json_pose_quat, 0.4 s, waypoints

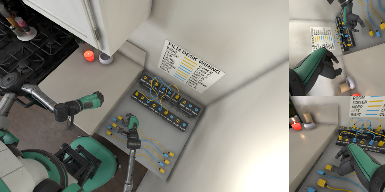R 493 -135 75, 0 65 -76, 100 4 4, 15, tips 15 26 124, 15 68 125, 6 43 74, -10 40 66, -21 39 59. L 477 36 252, 61 41 -68, -54 84 1, 10, tips 15 -30 124, 15 -65 125, 7 -44 74, -10 -40 66, -21 -39 59. Base. Camera 352 -287 1028, 34 13 -93, 56 -82 8
{"right": {"position": [0.493, -0.135, 0.075], "rotation": [0.235, -0.645, -0.682, -0.251], "gripper": 0.015, "thumb": [0.015, 0.026, 0.124], "index": [0.015, 0.068, 0.125], "middle": [0.006, 0.043, 0.074], "ring": [-0.010, 0.040, 0.066], "little": [-0.021, 0.039, 0.059]}, "left": {"position": [0.477, 0.036, 0.252], "rotation": [0.384, -0.257, 0.879, 0.119], "gripper": 0.010, "thumb": [0.015, -0.030, 0.124], "index": [0.015, -0.065, 0.125], "middle": [0.007, -0.044, 0.074], "ring": [-0.010, -0.040, 0.066], "little": [-0.021, -0.039, 0.059]}, "base": [0.000, 0.000, 0.000]}

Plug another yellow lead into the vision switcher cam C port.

{"right": {"position": [0.487, -0.134, 0.047], "rotation": [0.253, -0.657, -0.662, -0.257], "middle": [0.006, 0.043, 0.073], "ring": [-0.010, 0.040, 0.065], "little": [-0.022, 0.039, 0.059]}, "left": {"position": [0.478, 0.036, 0.252], "middle": [0.006, -0.044, 0.074], "ring": [-0.010, -0.041, 0.065]}}
